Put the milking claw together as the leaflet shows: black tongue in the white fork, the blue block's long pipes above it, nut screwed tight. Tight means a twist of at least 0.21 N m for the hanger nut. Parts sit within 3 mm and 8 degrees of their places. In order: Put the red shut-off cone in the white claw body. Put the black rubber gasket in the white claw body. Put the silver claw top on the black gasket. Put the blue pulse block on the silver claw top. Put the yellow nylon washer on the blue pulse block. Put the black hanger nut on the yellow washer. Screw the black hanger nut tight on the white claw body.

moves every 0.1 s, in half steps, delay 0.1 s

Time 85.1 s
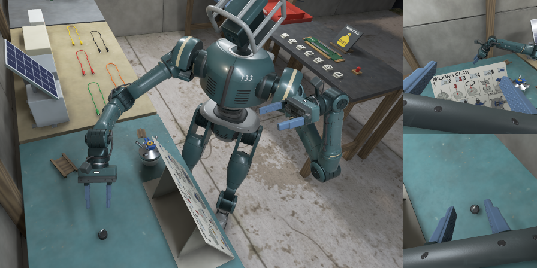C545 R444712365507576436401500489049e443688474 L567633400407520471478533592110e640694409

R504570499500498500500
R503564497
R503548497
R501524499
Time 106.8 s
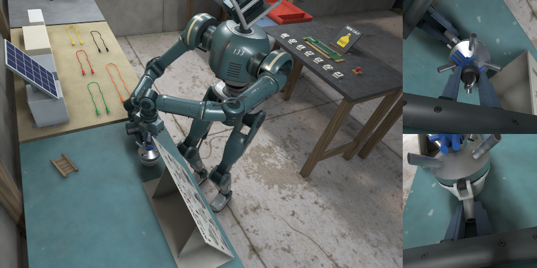C545 R466746463537553424410500457017e466713577 L473718448500600500581500441029e549664443

L500502500498606499500e497500501
L500502500499600497500
L502502501501564498500
L502502501500526500500
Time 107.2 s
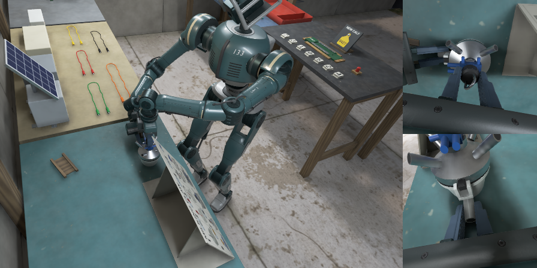C545 R466746463537553424410500457017e466713577 L473718448500600500521500402029e548664443

hold
hold
L500502500500498500510
L500502500500498500509
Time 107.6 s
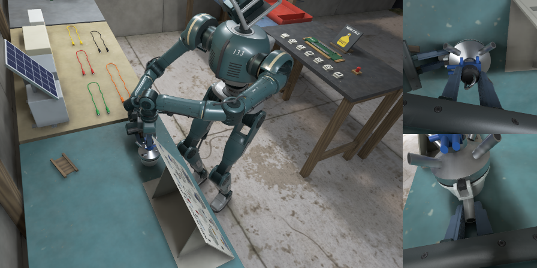C545 R466746463537553424410500457017e466713577 L473718448500600500516500401029e549664443

hold
hold
L500498500500494500500
L500498500500458500500
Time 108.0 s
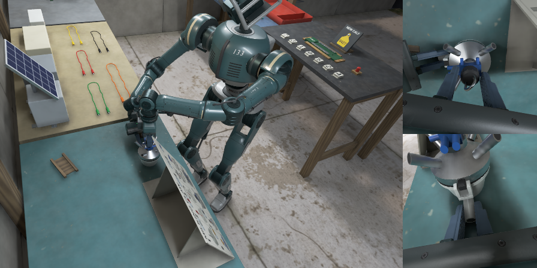C545 R466746463537553424410500457017e466713577 L473718448500600500517500401038e549664443

L500498500500418500500
L500500500500396500500
L500500500500392500500
L500500500500392500500
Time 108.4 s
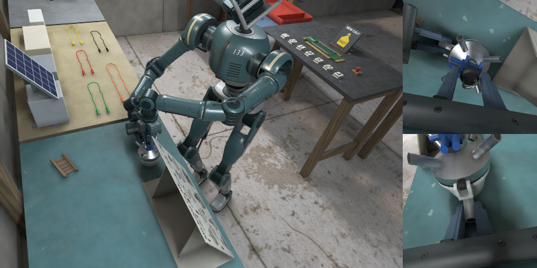C545 R466746463537553424410500457017e466713577 L473718448500600500569500427038e549664443

L500500500500392500500
L500502500500392500500e501514503
L500500500500392500500
L500500500499392502500
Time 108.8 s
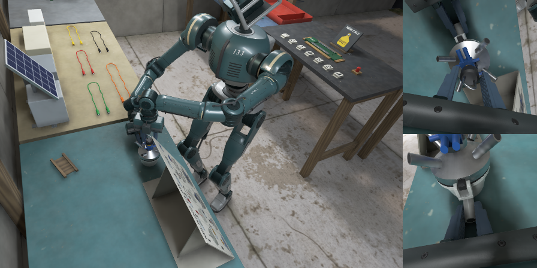C545 R466746463537553424410500457017e466713577 L473718448500600500600500497038e548666443

L500500500499392502500
L500500500500392500500
L500500500500392500500
L499500502500394500500
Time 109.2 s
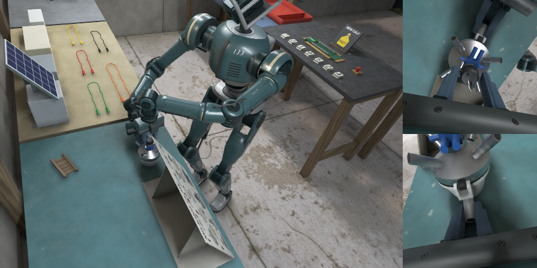C545 R466746463537553424410500457017e466713577 L473718448500600500573500568038e549667443

L500500500500394500500
L498500499500392500500
L500500500499392502500
L500500500499392502500
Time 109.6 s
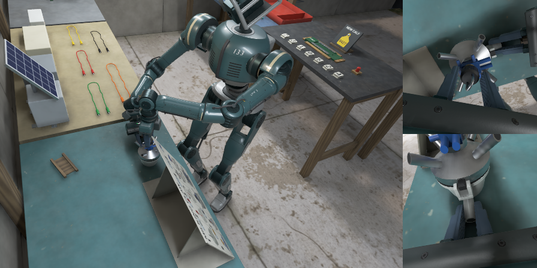C545 R466746463537553424410500457017e466713577 L473718448500600500504500600038e548668444

L500500500500392500500
L500500500500392500500
L499500502500392500500e498514505
L500498500500392500500
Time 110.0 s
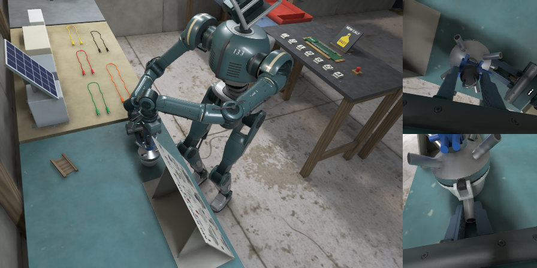C545 R466746463537553424410500457017e466713577 L473718448500600500432500574038e548670444

L500500500500400500500
L500500500500436500500
L500500500500476500500
hold
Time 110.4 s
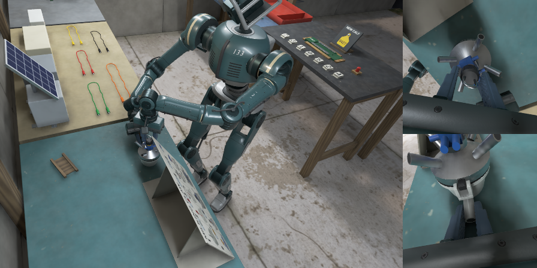C545 R466746463537553424410500457017e466713577 L473718449500600500403500525038e548672445

L500500500500500500487
hold
hold
L500500500
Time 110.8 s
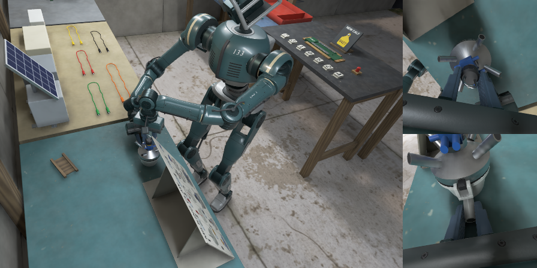C545 R466746463536553423410500457017e466713577 L473718448500600500403500524029e548672445

L500500500500508500500
L500500500500544500495
L500500500500584500500
L500500500500604500500
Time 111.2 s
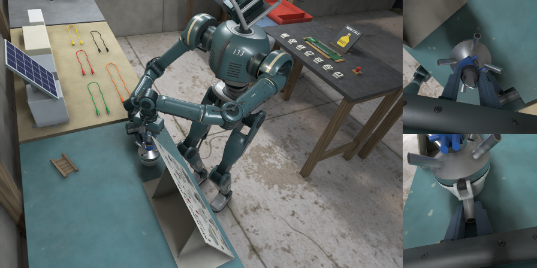C545 R466746463536553423410500457017e466713577 L473718448500600500410500544029e548671445

L500500500500606500500
L500500500500608500500
L500500500500608500500
L500500500498608499500
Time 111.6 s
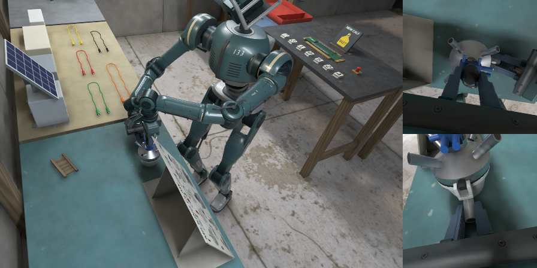C545 R466746463536553423410500457017e466713577 L473718448500600500467500594029e549669444

L500500500498608499500
L500502500500608500500
L500502500501608498500
L500502500501608498500
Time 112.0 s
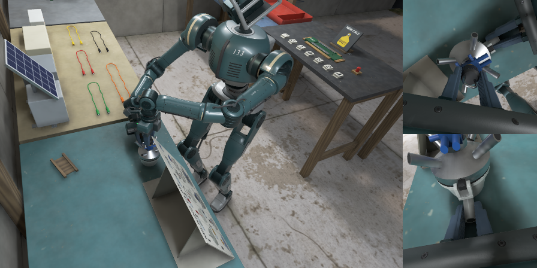C545 R466746463536553423410500457017e466713577 L473718448500600500543500590029e549667443

L499502502500608500500
L502502501500608500500
L502502501500608500500
L500502500501608498500
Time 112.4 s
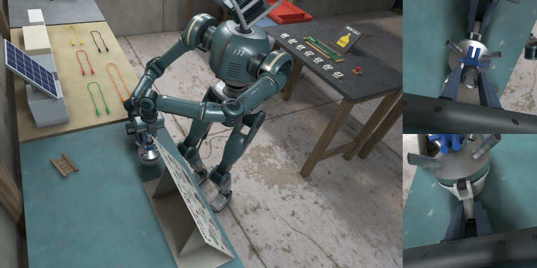C545 R466746463536553423410500457017e466713577 L473718448500600500594500534029e549666443

L500502500501608498500e498504504
L500502500500608500500
L502502501498608499500
L502502501499608497500
